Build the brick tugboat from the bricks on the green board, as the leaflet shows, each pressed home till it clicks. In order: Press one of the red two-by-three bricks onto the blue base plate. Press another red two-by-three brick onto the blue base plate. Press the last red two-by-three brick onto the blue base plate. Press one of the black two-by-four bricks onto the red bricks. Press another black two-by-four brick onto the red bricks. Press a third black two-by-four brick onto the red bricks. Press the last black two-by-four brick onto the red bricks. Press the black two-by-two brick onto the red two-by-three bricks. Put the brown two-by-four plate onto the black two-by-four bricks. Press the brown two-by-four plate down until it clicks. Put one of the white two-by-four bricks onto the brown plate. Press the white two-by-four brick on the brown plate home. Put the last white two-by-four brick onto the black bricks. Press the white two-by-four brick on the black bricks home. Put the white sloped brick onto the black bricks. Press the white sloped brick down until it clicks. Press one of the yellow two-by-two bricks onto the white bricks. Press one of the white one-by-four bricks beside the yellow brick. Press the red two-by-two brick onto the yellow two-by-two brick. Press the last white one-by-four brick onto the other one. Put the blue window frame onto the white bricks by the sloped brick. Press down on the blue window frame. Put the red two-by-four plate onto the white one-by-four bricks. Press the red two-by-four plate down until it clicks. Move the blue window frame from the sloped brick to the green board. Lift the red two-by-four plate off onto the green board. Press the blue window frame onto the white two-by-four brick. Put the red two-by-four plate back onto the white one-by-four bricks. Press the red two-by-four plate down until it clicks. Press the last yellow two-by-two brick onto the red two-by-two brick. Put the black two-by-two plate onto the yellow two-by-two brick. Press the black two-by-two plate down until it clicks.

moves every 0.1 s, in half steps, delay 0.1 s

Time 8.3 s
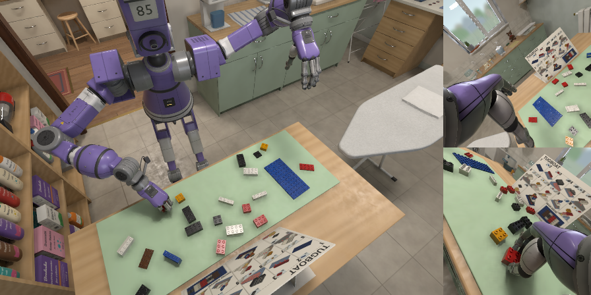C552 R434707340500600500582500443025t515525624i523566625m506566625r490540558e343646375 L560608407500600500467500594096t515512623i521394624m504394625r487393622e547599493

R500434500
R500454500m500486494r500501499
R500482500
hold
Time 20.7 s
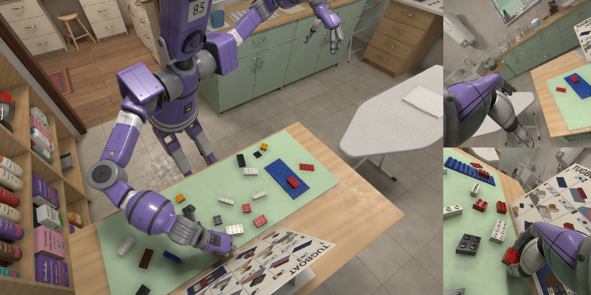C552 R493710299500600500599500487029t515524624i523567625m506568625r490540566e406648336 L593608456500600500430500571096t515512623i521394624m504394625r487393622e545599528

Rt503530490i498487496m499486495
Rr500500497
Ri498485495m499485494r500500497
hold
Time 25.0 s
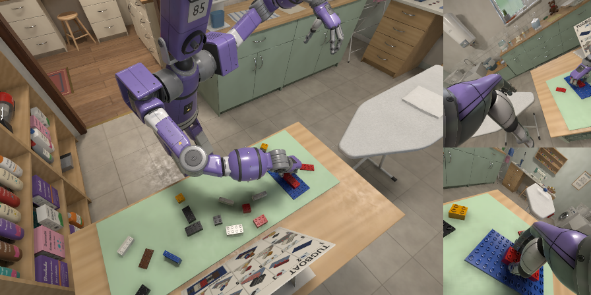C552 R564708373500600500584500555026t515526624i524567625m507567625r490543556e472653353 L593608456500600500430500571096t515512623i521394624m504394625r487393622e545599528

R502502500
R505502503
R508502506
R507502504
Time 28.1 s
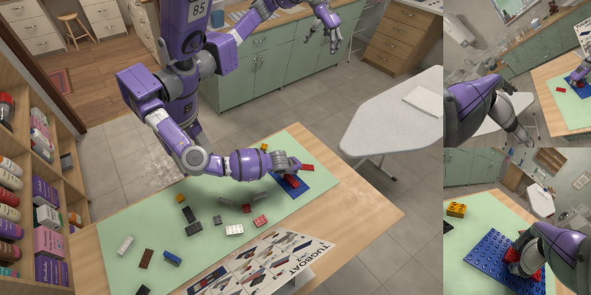C552 R565709373500600500584500555026t516526624i524567625m507567625r490543556e473654354 L593608456500600500430500571096t515512623i523394624m506394625r490460567e545599528

Rt500499500i500501500m500501500
R500502500t500499500i500502500m500501500
R498500500t500499500i500502500m500502500
Rt500498500i500503500m500503500
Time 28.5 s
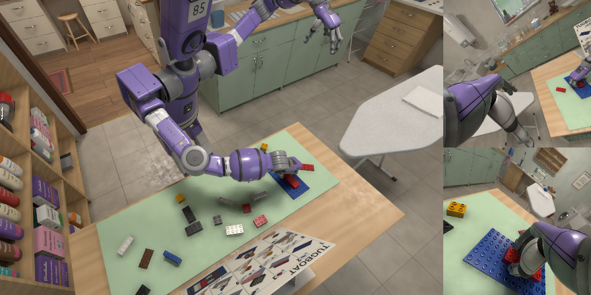C552 R565709373500600500584500555030t515523624i524569625m506568625r490543556e473654354 L593608456500600500430500571096t515512623i523394624m506394625r490459566e545599528

R500486500t500491500i500508500m500509500r500499504
R500464500t500487500i500513500m500513500r500498506
R487452487500508500500t500484500i500517500m500516500r500497507e481470474
R462458468500522500500t500484500i500518500m500517500r500499505e452472452
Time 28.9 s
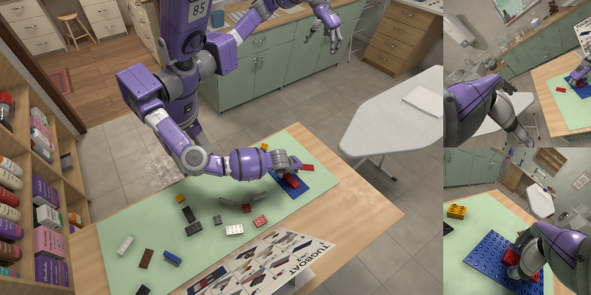C552 R565705373500600500584500554051t515513625i524580625m506580625r490541560e472651352 L593608456500600500430500571096t515512623i523394624m506394625r490459566e545599528

R442476454500532500500t500484500i500516500m500516500r500500504e427482443
R432490448502536500500i500509500e420492447
R431498444502538501500e417494454
R429500445500538502500r500500501e419494462
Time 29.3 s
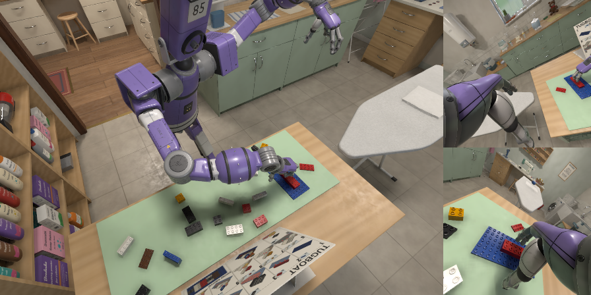C552 R553700363501600500594500534087t515495625i524598625m506598625r490541565e456648341 L593608456500600500430500571096t515512623i523394624m506394625r490459566e545600528

R429500445500538500500e418494468
R429498445500538500500
R429502443500540502500
R431500442500540502500
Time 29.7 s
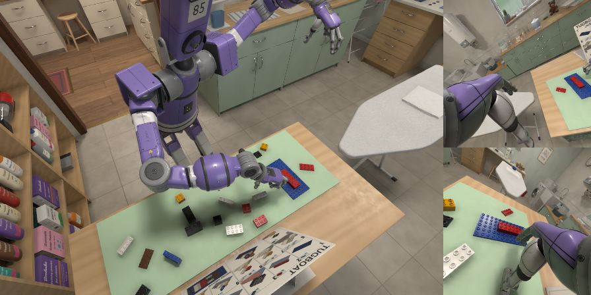C552 R538700352500600500600500507088t515495625i524598625m506598625r490541566e439647335 L593608456500600500430500571096t515512623i523394624m506394625r490459566e545600528

R431500444500538500500
R429498443500540500500
R429500443500538500500e431490496
R431500442500538502500
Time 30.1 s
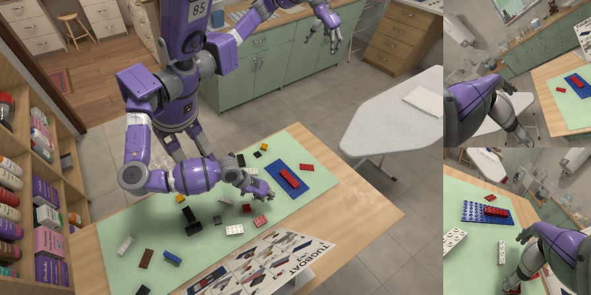C552 R524700340501600500598499479088t515495625i524598625m506598625r490541566e424647334 L593608456500600500430500571096t515512623i523394624m506394625r490459566e545599528

R429500443500540502500
R430500447500538500500
R429500445500538500500
R431498444500538500500
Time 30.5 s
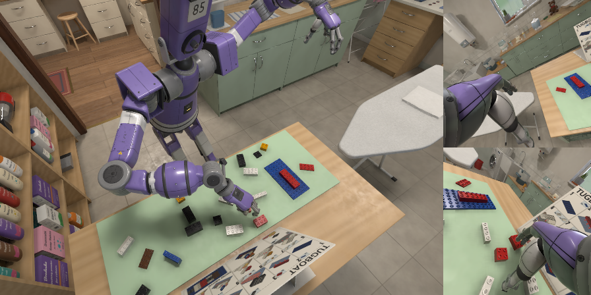C552 R509700329501600500588499453088t515495625i524598625m506598625r490541566e411645334 L593608456500600500430500571096t515512623i523394624m506394625r490459566e545599528

R431500444500538502500
R431498444500538502500
R429500443500540500500e453482509
R429500445500540500500
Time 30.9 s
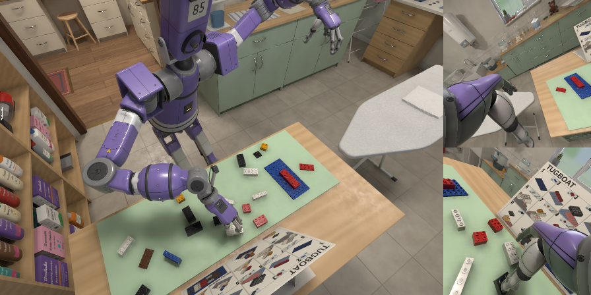C552 R495699317500600500572500431088t515495625i524598625m506598625r490541566e401643336 L593608456500600500430500571096t515512623i523394624m506394625r490459566e545599528

R429498445500538500500
R429498443500538502500
R431500442500538502500
R431500444500540500500
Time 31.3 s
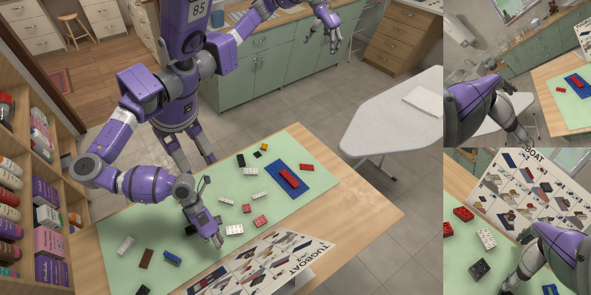C552 R481699306500600501551500414088t515495625i524598625m506598625r490541566e393640339 L593608456500600500430500571096t515512623i523394624m506394625r490459566e545599528

R429498445498540500500
R429498445498538500500
R429500443500538500500
R429500443500540500500
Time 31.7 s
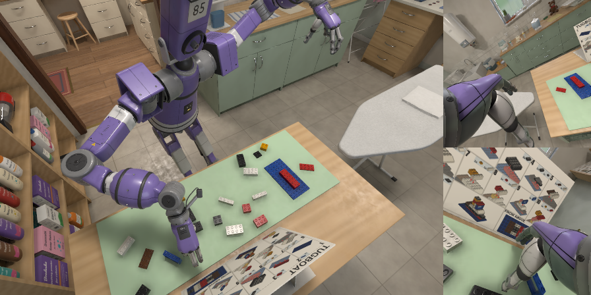C552 R466699294500600500525500403088t515495625i524598625m506598625r490541566e388638341 L593608456500600500430500571096t515512623i523394624m506394625r490459566e545599528

R429500443500540502500
R429498445500538502500
R431500444500538500500
R429498443498540500500e498492500
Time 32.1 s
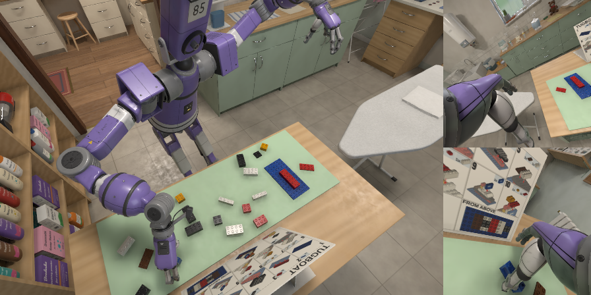C552 R452699283500600501498501400088t515495625i524598625m506598625r490541566e385638342 L593608456500600500430500571096t515512623i523394624m506394625r490459566e545599528

R429500443498540500500e503494497
R429498443500540500500e505496497
R432502446500538500500
R434498446498536500500
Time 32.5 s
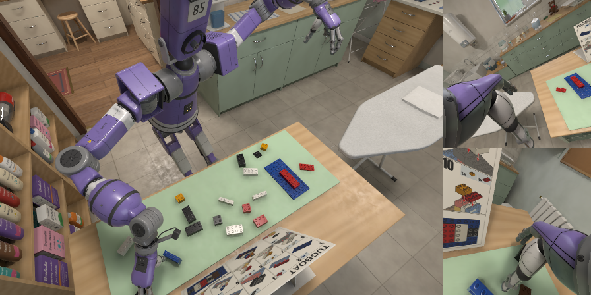C552 R437699271501600501470501405088t515495625i524598625m506598625r490541566e386637341 L593608456500600500430500571096t515512623i523394624m506394625r490459566e545599528

R444504456499530502500
R460512468500522502500
R479516482500512500500
hold
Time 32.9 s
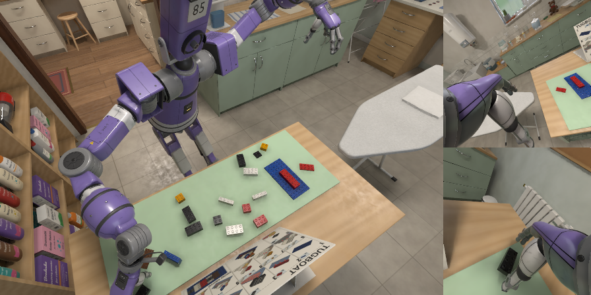C552 R427700263500600501452501412088t515495625i524598625m506598625r490541566e389638340 L593608456500600500430500571096t515512623i523394624m506394625r490459566e545599528

R498504499498502500500
hold
hold
hold
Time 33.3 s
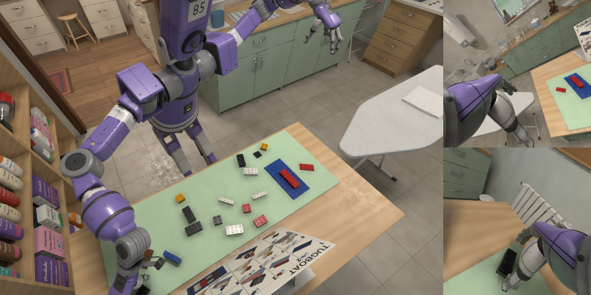C552 R427701262500600500451500413088t515495625i524598625m506598625r490541566e389639340 L593608456500600500430500571096t515512623i523394624m506394625r490459566e545599528

L504506501499498502500
L509514504495494505500
L516528506492488508500
L522540505489484513500e506532509
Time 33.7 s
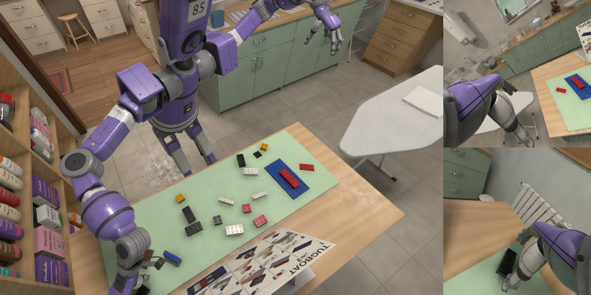C552 R427701262500600500451500413088t515495625i524598625m506598625r490541566e389638340 L595611456497600497427500568096t515512623i523394624m506394625r490459566e546602528

L528552504485482516500e507540511
L531564499482480521500e511552510
R500498500 L531578493481478523500e521564501
L533594482480476527500e524576496
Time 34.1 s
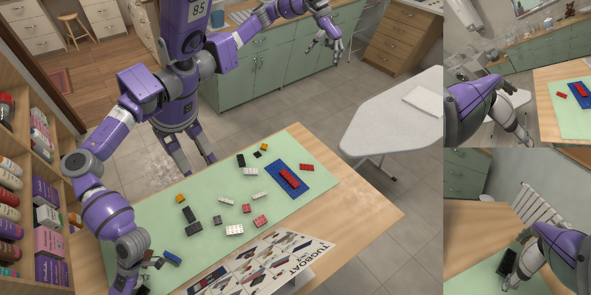C552 R427701263500600500451500413088t515495625i524598625m506598625r490541566e389639340 L601626455482597482417495556096t515512623i523394624m506394625r490459566e548612530

L529606468480478529500e528582487
L523618449481480531500e532590478
L511626425483484533500e531594466
L497624402487488532500e537592446
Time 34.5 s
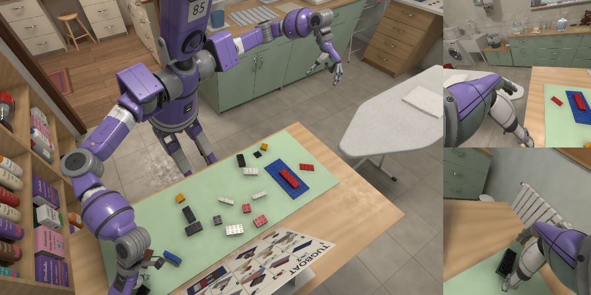C552 R427701263500600500451500413088t515495625i524598625m506598625r490541566e389638340 L604647445466588468413484547096t515512623i523394624m506394625r490459566e554631525

L483622377490494529500e538590427
L465622354494502526500e538588409
L446610342498510519500e535576395
L430596334505518511500e529564382
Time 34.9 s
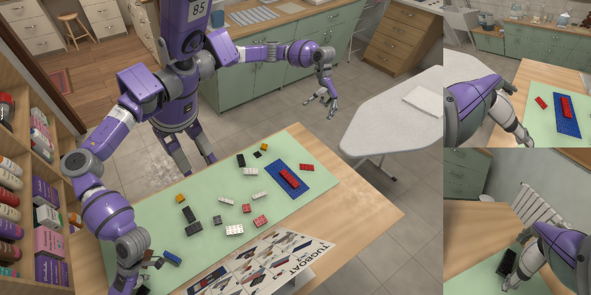C552 R427701263500600500451500413088t515495625i524598625m506598625r490541566e389639340 L597671417450579465418470549096t515512623i523394624m506394625r490459566e562648507

L415578331507522503500e525550371
L401562332509526496500e515534365
L385548336510530489500e508520360
L379532344508532482500e500504360
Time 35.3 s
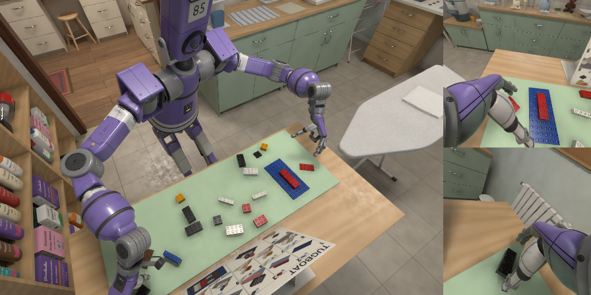C552 R427700262500600500451500413088t515495625i524598625m506598625r490541566e389638340 L577684384446581479428467561096t515512623i523394624m506394625r490459566e566656479

L373524355509532475500e490492363
L375512371508530471500e482480371
L379504387505530468500e475472378
L382500401502530465500e469468388
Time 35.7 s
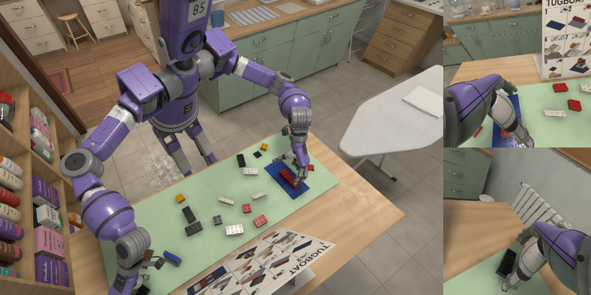C552 R427701263500600500451500413088t515495625i524598625m506598625r490541566e389638340 L552688357459591495438476575096t515512623i523394624m506394625r490459566e563652452

L397496420502526465500e467464403
L408494432500522467500e463462414
L417494444498522467500e464464424
L432492455497518470500e465466440
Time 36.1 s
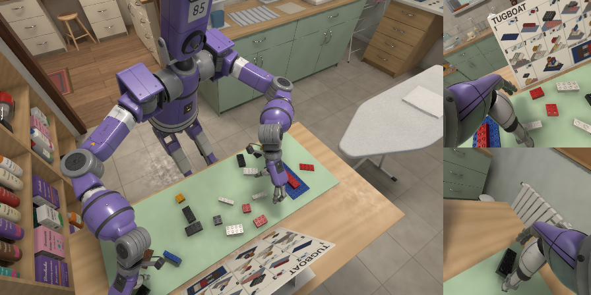C552 R427701262500600500451500413088t515495625i524598625m506598625r490541566e389639340 L533687342482598501447489584096t515512623i523394624m506394625r490459566e555644433

L442494464498516474500e468472452
L456492471497512478500e472476461
L469498481498508484500e481484474
L481496488498506490500e488488484
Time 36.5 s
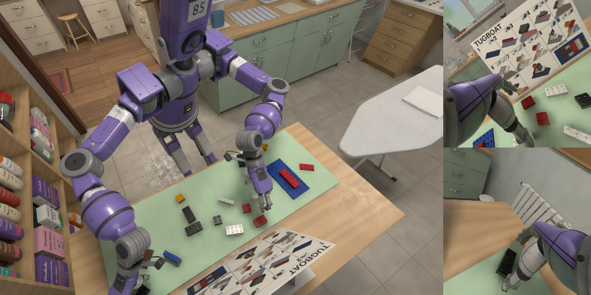C552 R427701263500600500451500413088t515495625i524598625m506598625r490541566e389639340 L524686336498600501454499589096t515512623i523394624m506394625r490459566e549639425

L491498496
hold
hold
hold
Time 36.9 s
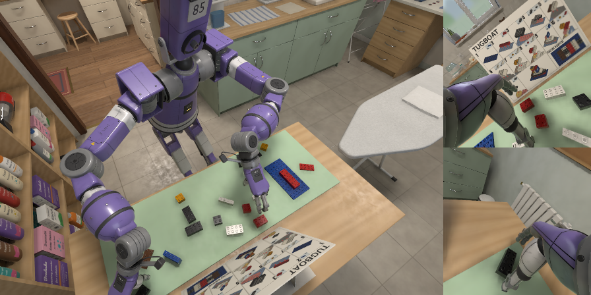C552 R427701263500600500451500413088t515495625i524598625m506598625r490541566e389638340 L523686335500600500456500590096t515512623i523394624m506394625r490459566e549639424

L501500498i500502501
L506500492t500494501i500509501m500506500
L510504483t500489501i500514501m500512500
L518524471t500488501i501512500m500512500
L522548462t500487500i501510500m500512500
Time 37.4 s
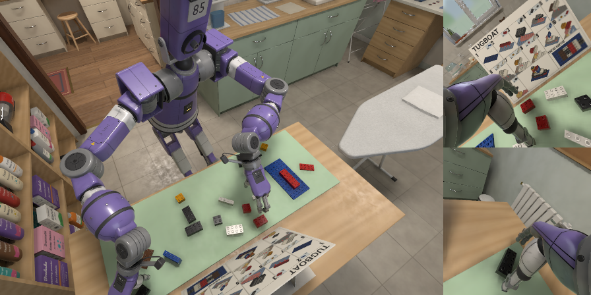C552 R427701263500600500451500413088t515495625i524598625m506598625r490541566e389638340 L524686333500600500456500590084t515504624i523407626m506403625r490459566e547640423

L527560459t500488500i500510500m500512500
L525558459t500494500i500505500m500510500
L519546467t500494500i500504500m500505500
L513532476i500501500m500501500
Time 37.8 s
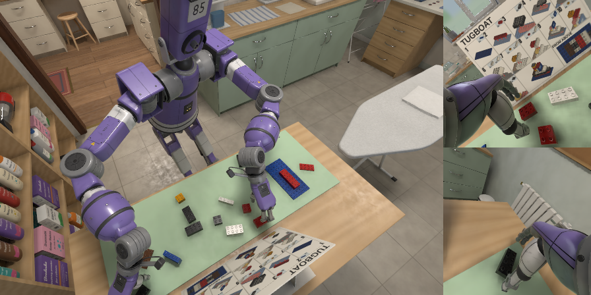C552 R427701262500600500451500413088t515495625i524598625m506598625r490541566e389638340 L529698325499600501456499590060t515492624i524416626m506416625r490459566e541645418

L507516488t500490500i500505500m500503500r500500498
Lt500499500i500501500m500501500r500501500
L502500500r500500501
Li500498500r500500501
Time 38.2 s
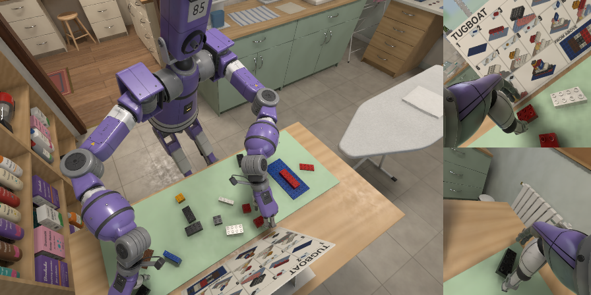C552 R427701262500600500451500413088t515495625i524598625m506598625r490541566e389638340 L531701322500600500456500590052t515486624i524419626m506418625r490460565e540646418

hold
hold
L502520500500498500500t500495500i500505500m500505500
L501540498500496500500
L501552498500496500500t500495500i500505500m501505500e486520495
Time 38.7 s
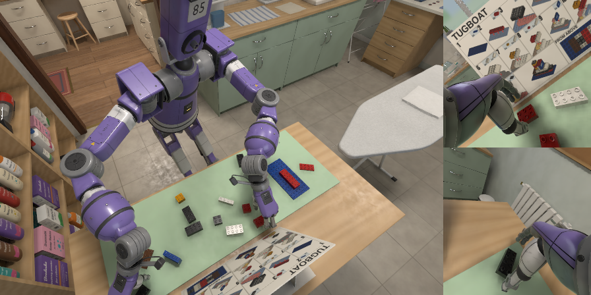C552 R427701263500600500451500413088t515495625i524598625m506598625r490541566e389638340 L531703322500600500455500589051t515486624i524420626m506420625r490460566e539648417

L500544498t500496500i500506500m501505500
L500526500t500496500i500506500m500505500
Lt500496500i500506500m500505500
Lt500496500i500506500m500505500
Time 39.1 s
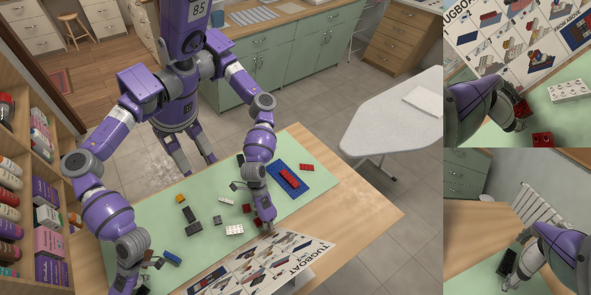C552 R427701262500600500451500413088t515495625i524598625m506598625r490541566e389638340 L531710322500600500454500589039t515481624i524428626m506427625r490460566e537650417

Lt500496500i500506500m500505500
Lt500496500i500506500m500505500
Lt500495500i500506500m500505500
Lt499500500i500501500m500505500
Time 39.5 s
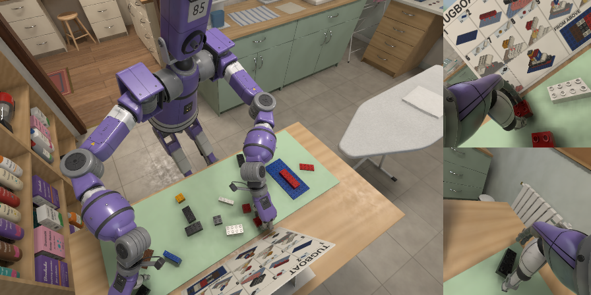C552 R427701262500600500451500413088t515495625i524598625m506598625r490541566e389638340 L531710322500600500454500589029t515478625i524434626m506433626r490460566e537650417

Lt500493499i499504499m500503499
Lt502481495i498509497m499507497r500500497
Lt503470490i498514495m499511494
Lt503469489i498516494m499513494r500500497
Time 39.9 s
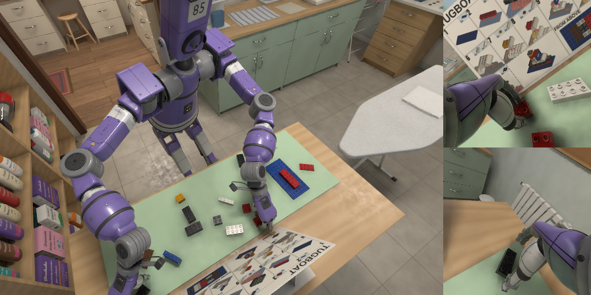C552 R427701262500600500451500413088t515495625i524598625m506598625r490541566e389638340 L531710322500600500454500589026t515476624i523435626m506434625r490460564e537650417

Li498517494m500514494r500500497
hold
Lt503470490r500500497
L500496500r500499497
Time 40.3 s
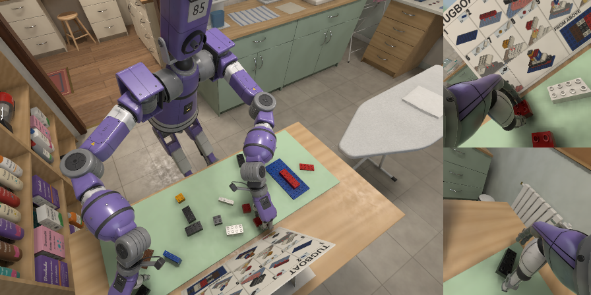C552 R427701263500600500451500413088t515495625i524598625m506598625r490541566e389638340 L531710322500600500454500589025t515475624i524435626m507434625r490460561e537650417

L500478502
L504458507500504500500r500499497
L510460526500518500500
L521474544500532500500
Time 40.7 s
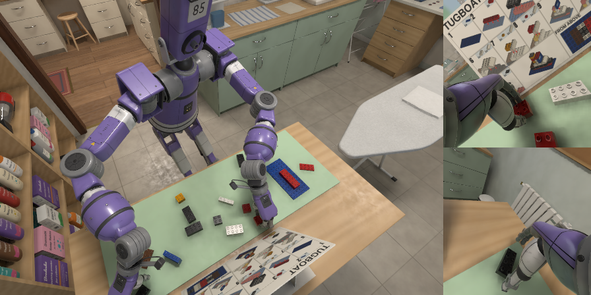C552 R427701262500600500451500413088t515495625i524598625m506598625r490541566e389638340 L531705323500600500456500590025t515475624i524435626m507434625r490458557e541648419

L526488558500538500500r500499499
L526492559500540500500e562488563
L524496558502540500500e554490561
L524496558502540501500e545492559
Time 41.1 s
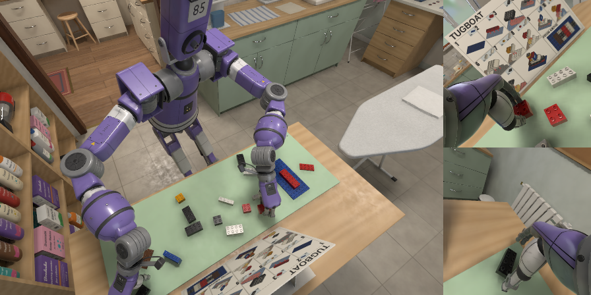C552 R427701263500600500451500413088t515495625i524598625m506598625r490541566e389639340 L537702335501600499481501598025t515475624i524435626m507434625r490457556e554646432

L524496558500542502500
L526496558500540502500
L525498560502540501500
L524496558502540501500
